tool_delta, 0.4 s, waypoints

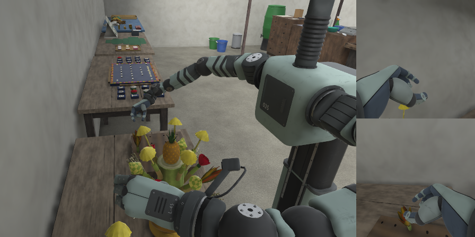R -181 605 1101, 8 59 -80, -100 7 -5, 17, tips 13 19 104, 13 60 106, 6 37 62, -8 34 55. L -70 300 319, -48 50 72, 84 50 21, 16, tips 13 -19 104, 13 -59 105, 6 -36 62, -9 -33 55. Base. Camera 1513, 1 47 88, 100 -3 0

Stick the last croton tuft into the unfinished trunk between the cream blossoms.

R420506542483481505499t500500500i500500499m500499500r500501500 L499500499498500499499t500500500i500499500m500500500r500500499
